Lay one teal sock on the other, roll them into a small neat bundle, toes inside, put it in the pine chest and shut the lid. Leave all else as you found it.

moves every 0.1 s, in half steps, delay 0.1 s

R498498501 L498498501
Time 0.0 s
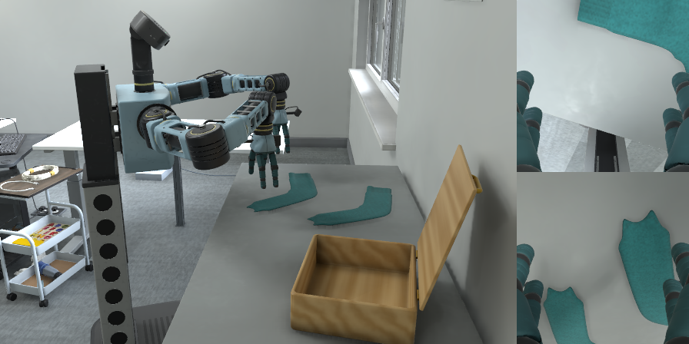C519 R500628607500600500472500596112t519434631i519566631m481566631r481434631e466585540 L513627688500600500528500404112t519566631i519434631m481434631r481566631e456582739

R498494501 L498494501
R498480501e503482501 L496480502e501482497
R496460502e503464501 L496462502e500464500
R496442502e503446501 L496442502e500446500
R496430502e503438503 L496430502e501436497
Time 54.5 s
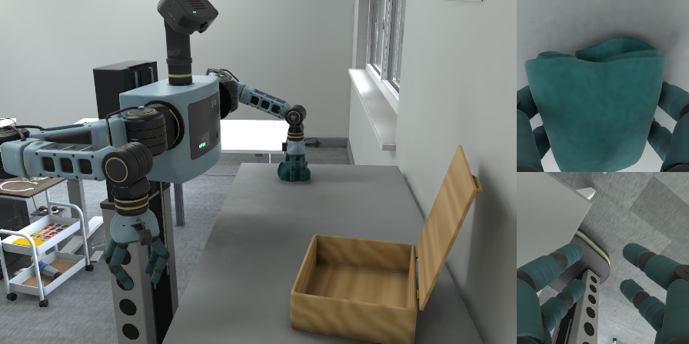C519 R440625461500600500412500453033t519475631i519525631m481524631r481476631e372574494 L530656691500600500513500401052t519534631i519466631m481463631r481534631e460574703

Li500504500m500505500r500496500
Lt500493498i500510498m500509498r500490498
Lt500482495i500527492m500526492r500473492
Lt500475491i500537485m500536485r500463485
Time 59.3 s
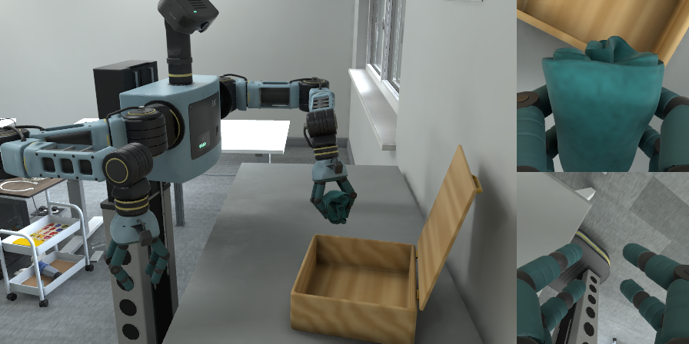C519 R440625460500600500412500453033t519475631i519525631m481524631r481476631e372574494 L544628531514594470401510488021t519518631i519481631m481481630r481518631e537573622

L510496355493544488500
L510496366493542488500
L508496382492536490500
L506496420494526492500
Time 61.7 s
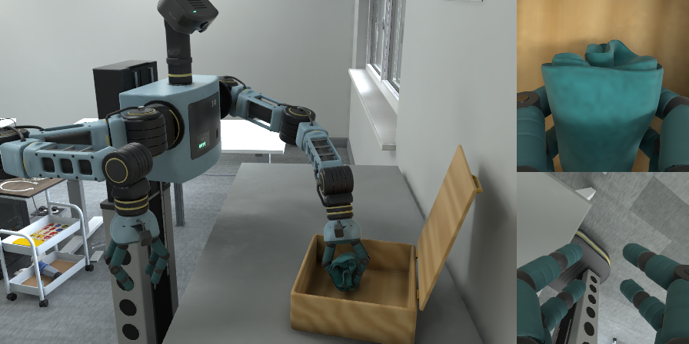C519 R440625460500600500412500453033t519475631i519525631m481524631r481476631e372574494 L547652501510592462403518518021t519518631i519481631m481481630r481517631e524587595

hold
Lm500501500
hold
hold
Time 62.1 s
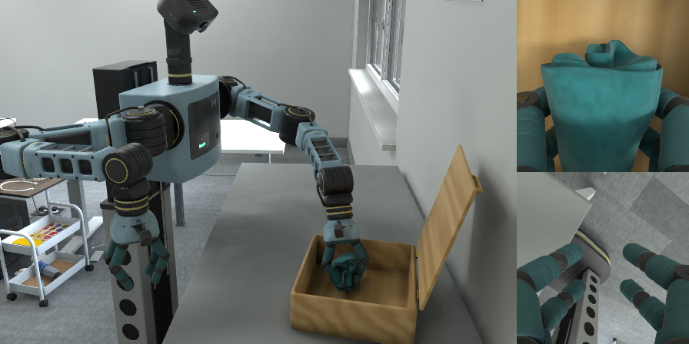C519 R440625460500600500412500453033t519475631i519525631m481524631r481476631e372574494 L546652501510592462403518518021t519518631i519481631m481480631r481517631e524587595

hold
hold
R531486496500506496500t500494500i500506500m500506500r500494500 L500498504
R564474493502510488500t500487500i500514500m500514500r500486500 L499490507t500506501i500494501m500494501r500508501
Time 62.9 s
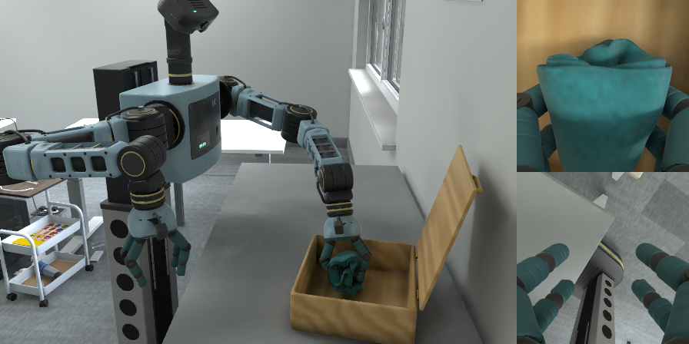C519 R455620459508600501408508461058t519463631i519537631m481537631r481463631e379575481 L547648502510592462403518518060t519539632i519463633m481463632r481537632e526584598

R632442504503524475500 L505392528
R633444503502524473500 L505392543
R633444503502522473500 L508406566
R635444503502522473500 L508422588
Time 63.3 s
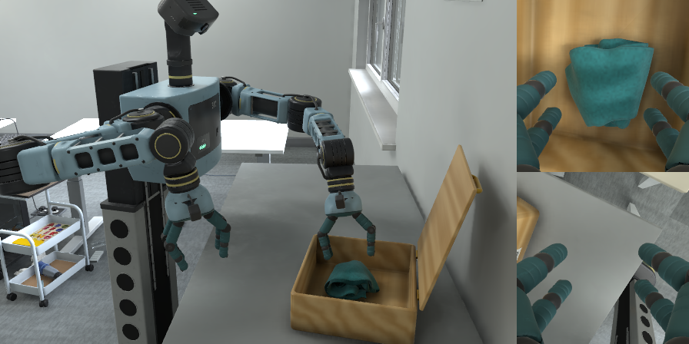C519 R475611460521598500406520473059t519463631i519538631m481538631r481462631e392574469 L547633506510592462403519518079t519548631i519453631m481452631r481548631e531577605

R635444503502522473500 L509446605
R635444503502524473500 L511462615
R635444503502524473500 L510474619
R635444503502524473500 L509478622
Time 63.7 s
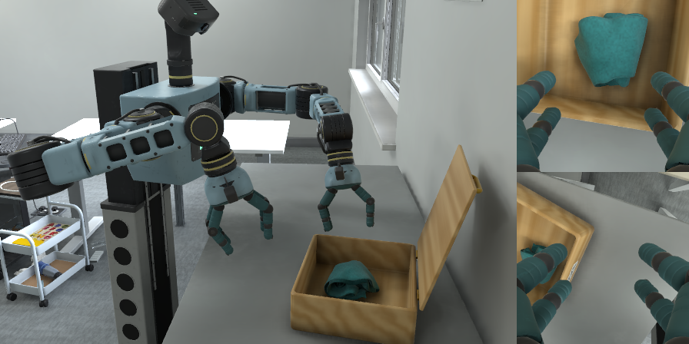C519 R494604460531595499406531483059t519463631i519538631m481538631r481462631e403572462 L549625519511592461404519518080t519548631i519452631m481452631r481548631e536574617

R634444501502524473500 L508482624
R634444501501524471500e602486475 L508482624
R634444501501524471500e603482483 L508482624
R633444502501524471500e601478488 L508482620
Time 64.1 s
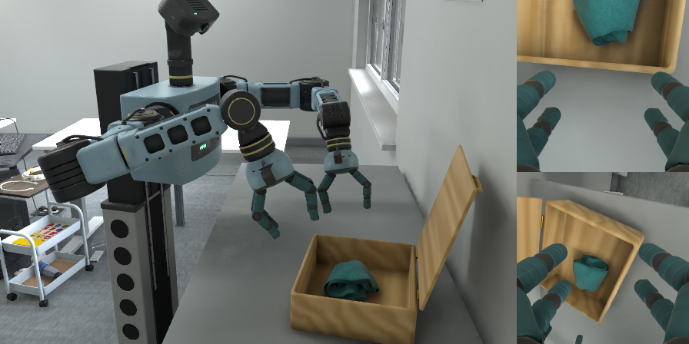C519 R515596460543590496410543495059t519463631i519538631m481538631r481462631e419571456 L550622537511592461404519518080t519548631i519452631m481452631r481548631e539572635

R633446502502524473500 L507486607
R634444501500524474500 L506488588
R634446499500524474500 L505492559
R636450498499524472500
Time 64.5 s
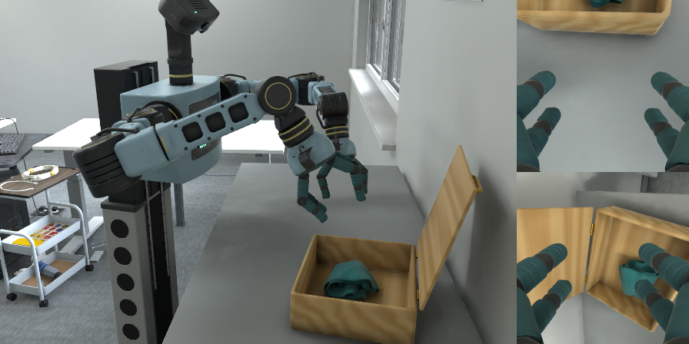C519 R536587460554584491416554507059t519463631i519538631m481538631r481462631e435567454 L552619554511592461404519518080t519548631i519452631m481452631r481548631e537571651

R636456494500522474500
R638462488500518478500
R639474481500514485500
R639484475498508490500e621480552
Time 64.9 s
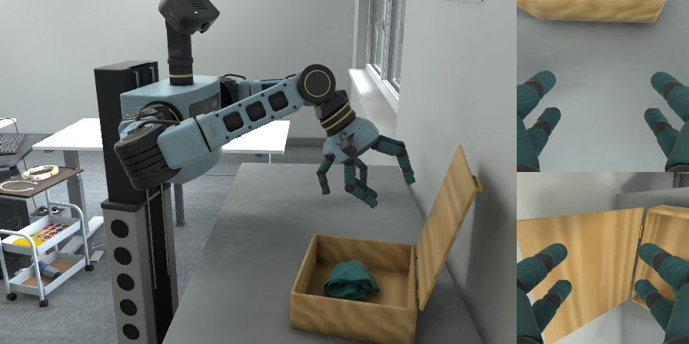C519 R557580459562577486425564517059t519463631i519538631m481538631r481462631e452565457 L552619557510592462403518518080t519548631i519452631m481452631r481548631e536571654

R626494474
R604500474
R569500483
R535500490
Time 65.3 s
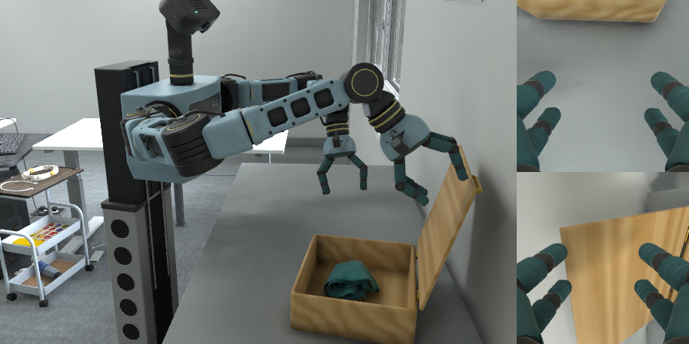C519 R580579455564575484427566519059t519463631i519538631m481538631r481462631e472562467 L552619557510592462403518518080t519548631i519452631m481452631r481548631e536571654

hold
hold
hold
hold
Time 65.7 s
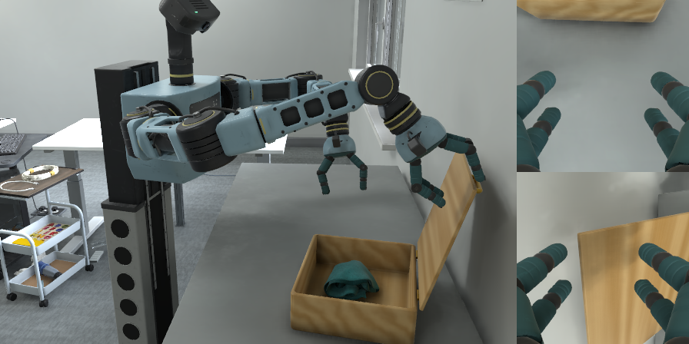C519 R582579454565575483428567519059t519463631i519538631m481538631r481462631e474561468 L552619557510592462403518519080t519548631i519452631m481452631r481548631e536571654

hold
hold
L497498503
hold
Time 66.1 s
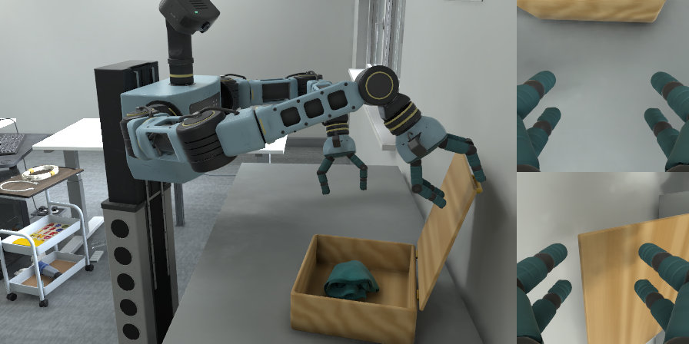C519 R583579454565574483428567519059t519463631i519538631m481538631r481462631e474562468 L552619557510592462403518519080t519548631i519452631m481452631r481548631e536571654

hold
hold
R521504504500498500500
R540510507500496500500
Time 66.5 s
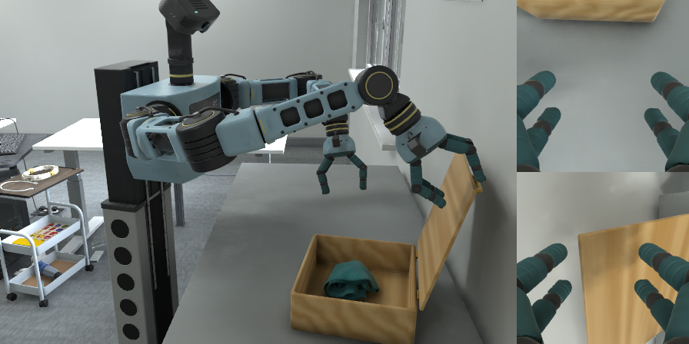C519 R582579454565574483428567519059t519463631i519538631m481538631r481462631e474562468 L552619558510592462403518519080t519548631i519452631m481452631r481548631e536571654

R538522508
R519532509 L499500503
R500538506
R487540505
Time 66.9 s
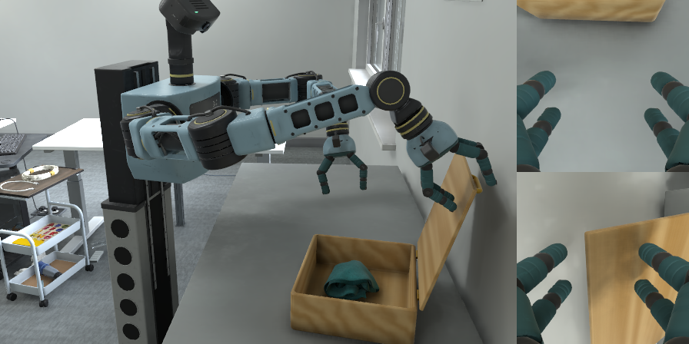C519 R588582455565575484428567518059t519463631i519538631m481538631r481462631e478563471 L552619558510592462403518519080t519548631i519452631m481452631r481548631e536571654

R483534505
R481530506
R473516509
R463504511
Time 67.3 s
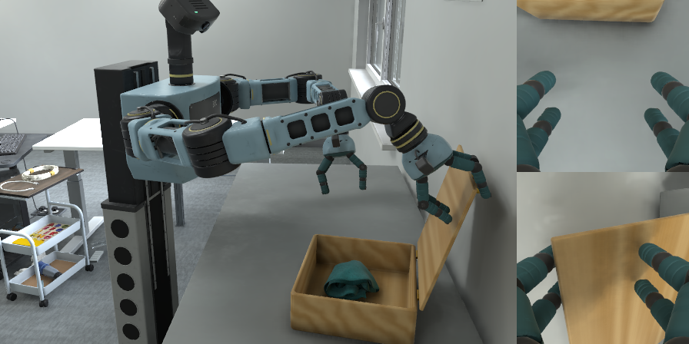C519 R586587455565574484428567518060t519462631i519538631m481538631r481462631e476565469 L552619558510592462403518519080t519548631i519452631m481452631r481548631e536571654

R451494514501500502500
R441488515
R431486517r500501500
R424484521502500504500
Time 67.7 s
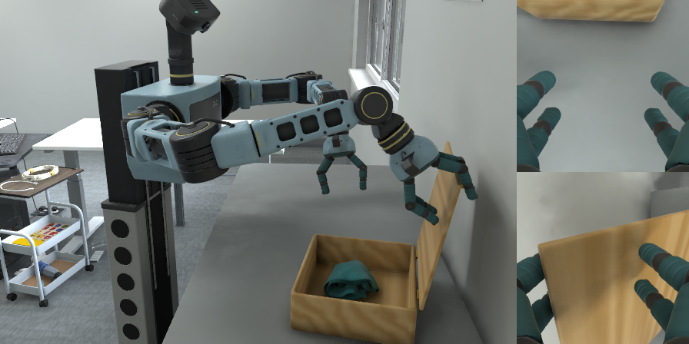C519 R579587457565574484428567518060t519462631i519538631m481538631r481461631e468566463 L552619558510592462403518519080t519548631i519452631m481452631r481548631e536571655

R416486522
R412486523
R409490525502498504500
R409494525
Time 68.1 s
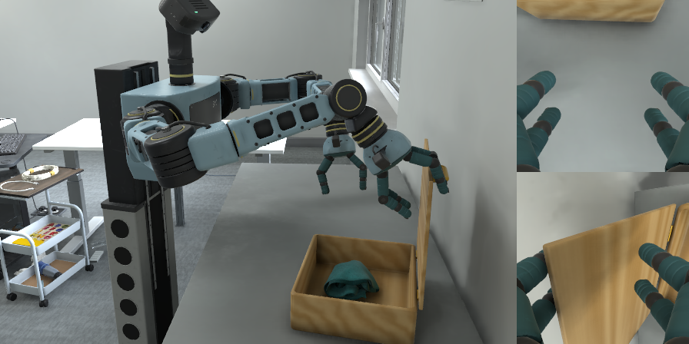C519 R568586459564575484427566518060t519462631i519538631m481538631r481462631e460566459 L552619558510592462403518519080t519548631i519452631m481452631r481548631e536571654

R407502526502498504500
R405508526502500506500
R401518528
R401526528
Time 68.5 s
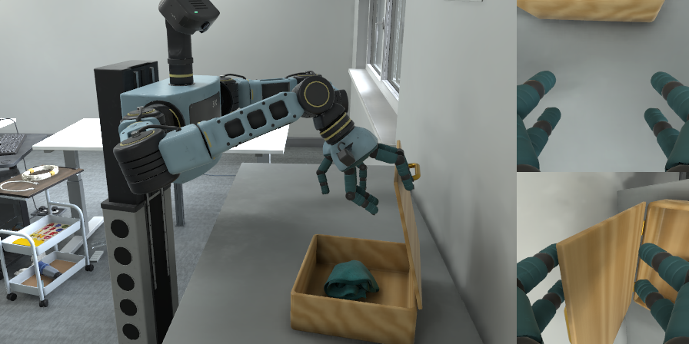C519 R554586463563576484426565518060t519462631i519538631m481538631r481462631e448567456 L552619558510592462403518519080t519548631i519452631m481452631r481548631e536571654

R405546526502500504500
R410564524
R419580523502498506500i500499500
R426588520m500500501
